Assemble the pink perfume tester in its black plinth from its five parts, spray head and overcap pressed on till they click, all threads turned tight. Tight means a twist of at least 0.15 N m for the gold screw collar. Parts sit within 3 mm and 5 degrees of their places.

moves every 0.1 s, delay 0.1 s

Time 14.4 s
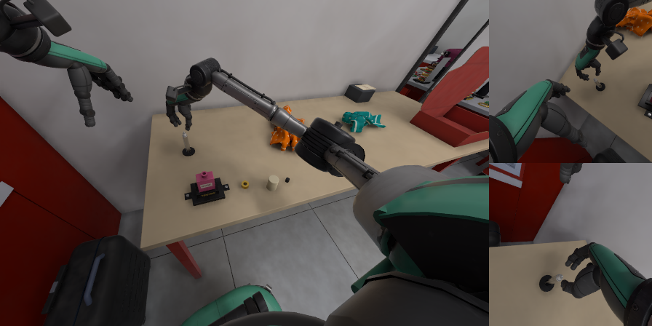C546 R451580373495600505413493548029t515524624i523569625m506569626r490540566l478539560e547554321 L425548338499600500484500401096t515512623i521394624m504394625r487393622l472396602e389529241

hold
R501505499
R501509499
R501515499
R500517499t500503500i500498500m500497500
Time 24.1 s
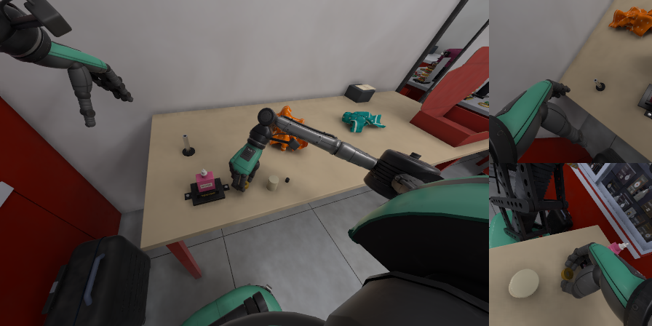C546 R507609334500600501437501422027t515524624i524568625m506566625r490540566l479539559e587562307 L425548338500600500484500401096t515512623i521394624m504394625r487393622l472396602e389529241

Rt500504500i500496500m500495500
Rt499499500i500496500m500499500
Ri500496500
Ri499496500m500501499
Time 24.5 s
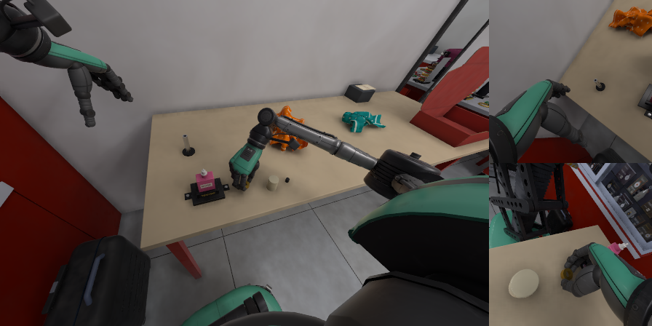C546 R507609334500600501437501422021t516526625i524563625m506562626r490540566l479539559e587562307 L425548338500600500484500401096t515512623i521394624m504394625r487393622l472396602e389529241

R500496500i499495500
R499488500500499500500t501508499i499499500m500496499
R492478498500497500500t501514497i499497498m500494498r500500497l500500497
R482468495500494500500t501510498i500499499m500496499
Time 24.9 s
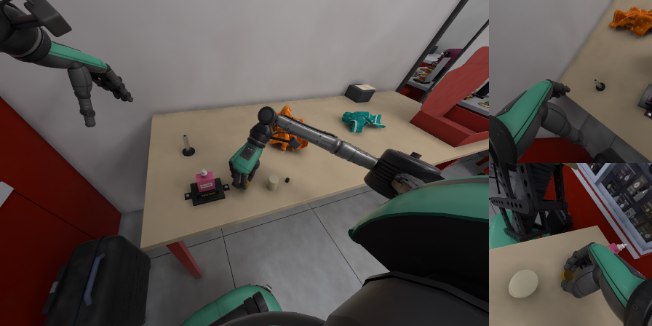C546 R507607334500600501437501422021t515525624i524560626m506562625r490540566l479539559e587562307 L425548338500600500484500401096t515512623i521394624m504394625r487393622l472396602e389529241

R472462493500491500500t501509498i500497499m500495499r500500497l501500497
R465459492500489500500t501510498i499496499m500494498r500500497l501501498
R461460490500488500500t500511497i499495498m500493497l501501498
R460460490500487500500t500513497i499494498m499492497r500500497l500500498
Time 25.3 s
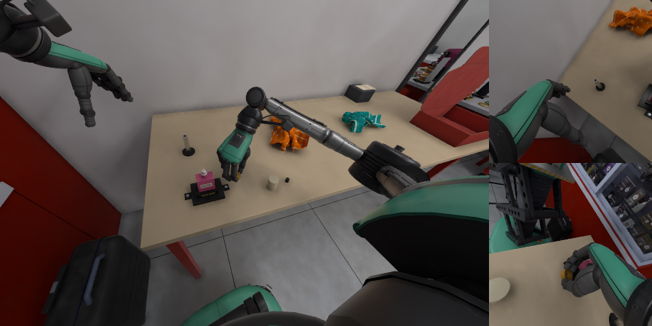C546 R497593331500600501446501416019t515528624i524561625m507562626r490540562l479540556e577561313 L425548338499600500484500401096t515512623i521394624m504394625r487393622l472396602e389529241

R460463490500487500500m499492497r500501497l500500498e454486517
R460467490501487500500l500500498e457478516
R468481491501490500500t500515496i499494498m500491497r500501498l500501498e467482511
R481499494500494500500t501516495i499493498m500491496r500501498l500501498e482494504
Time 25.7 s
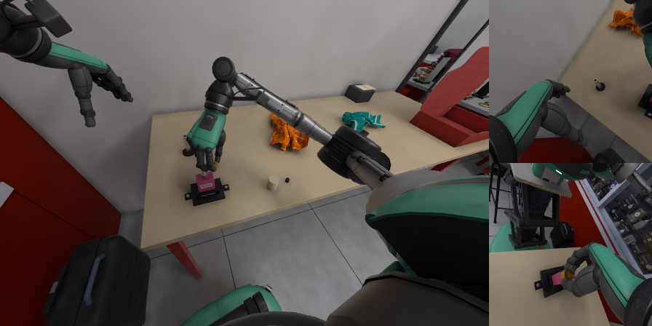C546 R481579327500600501462501408018t515528624i524560625m506562625r490541558l479540553e559556320 L425549338499600500484500401096t515512623i521394624m504394625r487393622l472396602e389529241

R493510498t501518495m500490496
R499507500r500501499l500501499
Rr500501499
Rt500517495
